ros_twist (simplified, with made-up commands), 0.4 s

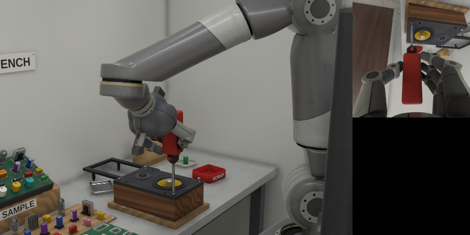R 402 71 1030, 20 -75 -64, 97 24 3, 35, tips 0 -28 174, 30 29 178, 0 30 178, -30 29 178. Base. Camera -342 869 1341, 66 -72 -23, -74 -68 1

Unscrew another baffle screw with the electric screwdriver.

twist: {linear: {x: -0.001, y: 0.000, z: 0.000}, angular: {x: 0.01, y: 0.00, z: 0.00}}
gripper: {position: 0.020}
thumb: {thumb_x: 0.000, thumb_y: 0.000, thumb_z: 0.000}
index: {index_x: 0.000, index_y: 0.000, index_z: 0.000}
middle: {middle_x: 0.000, middle_y: 0.000, middle_z: 0.000}
ring: {ring_x: 0.000, ring_y: 0.000, ring_z: 0.000}
cmd_vel: {linear: {x: 0.000, y: 0.000}, angular: {z: 0.000}}
